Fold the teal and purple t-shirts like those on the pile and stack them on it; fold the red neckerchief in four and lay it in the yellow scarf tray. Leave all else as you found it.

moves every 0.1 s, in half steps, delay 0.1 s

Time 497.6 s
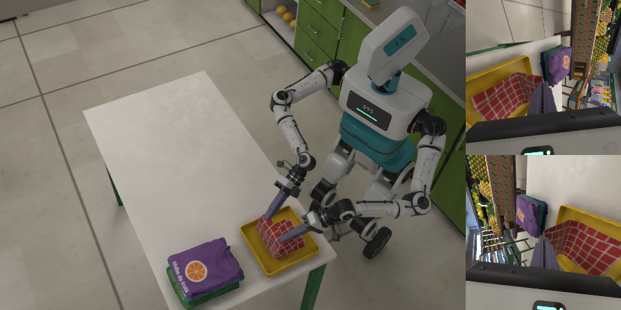C550 R531898505443557441552581528003e549850617 L544898483419557487447420472003e670876508

R489500494 L489500494
R487500494500500502500 L487500492498500502500
R487502494 L485500492
R487504494 L487504494
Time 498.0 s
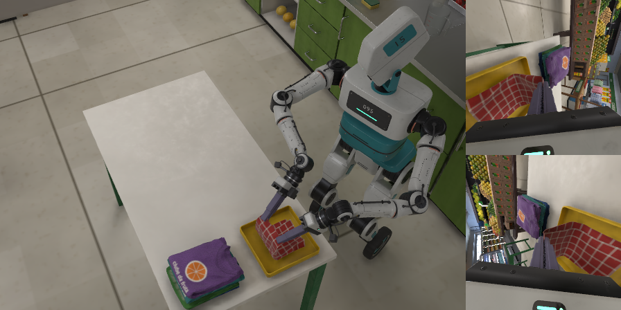C550 R528898504443557441552581527003e550850617 L541898481419557487448419473003e667876509

R492512497e500498498 L492512497
R498522500500500498500 L498522500500500498500
R502524502501500496500 L502526502503500496500
R503526505503500494500 L503524505503500496500e500498500
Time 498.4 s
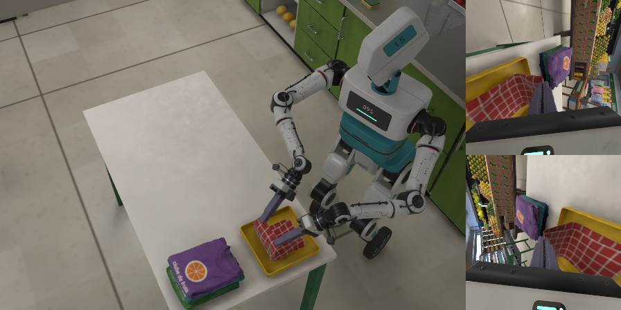C550 R527901504443557441553580528003e550851616 L540901481419557487447419473003e665876510

R507522507 L509524507503500494500
R513520510503500496500 L515522508503500494500
R518522513503500494500 L517522510503500494500
R520520513503500494500 L518520513503500494500
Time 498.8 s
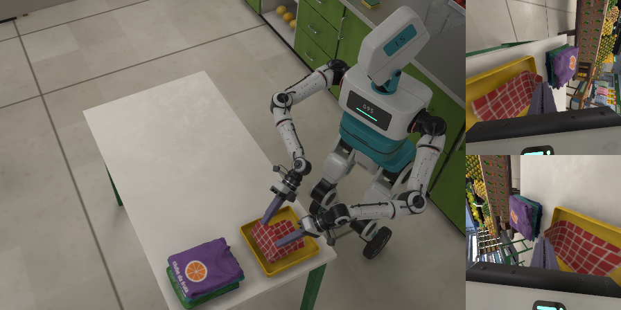C550 R529906506445560442555578529003e550852617 L542906483421560488445422471003e666877510

R520520513503500494500 L520520513503500494500
R518520513503502494500 L520520513503500496500
R517520510503500494500 L518520513503500494500
R517520510503500496500 L517520510503500494500
